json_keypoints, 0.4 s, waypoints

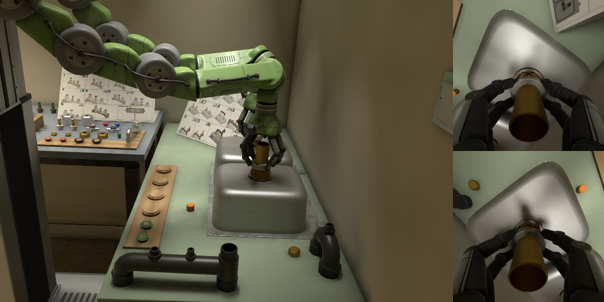R 643 -11 172, 0 0 -100, -85 53 0, 41, tips 19 -29 146, 18 28 146, -18 29 146, -18 -29 146. L 645 230 171, 0 0 -100, 86 51 0, 42, tips 18 29 146, 18 -29 146, -18 -29 146, -18 28 146. Base. Camera 499 -1054 637, 4 92 -38, 100 -2 5
{"right": {"points": [643.0, -10.3, 292.5, 669.0, -26.8, 172.5, 617.0, 5.7, 172.5], "thumb": [18.6, -29.1, 145.9], "index": [18.4, 28.3, 145.8], "middle": [-18.4, 29.0, 145.9], "ring": [-18.4, -29.4, 146.0]}, "left": {"points": [644.7, 230.0, 291.3, 671.5, 245.7, 171.3, 618.1, 213.8, 171.3], "thumb": [18.5, 28.9, 146.0], "index": [18.4, -29.3, 146.1], "middle": [-18.4, -29.0, 145.9], "ring": [-18.4, 28.4, 146.1]}, "base": [0.0, 0.0, 0.000]}

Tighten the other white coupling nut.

{"right": {"points": [643.3, -10.7, 292.4, 662.5, -24.2, 172.4, 623.9, 2.0, 172.4], "thumb": [18.5, -22.7, 144.4], "index": [18.4, 18.6, 143.4], "middle": [-18.4, 18.3, 143.3], "ring": [-18.4, -18.9, 143.5]}, "left": {"points": [644.2, 230.1, 292.3, 664.8, 242.2, 172.3, 624.1, 217.6, 172.3], "thumb": [18.2, 22.3, 144.3], "index": [18.4, -18.5, 143.6], "middle": [-18.4, -18.8, 143.6], "ring": [-18.4, 18.8, 143.7]}}
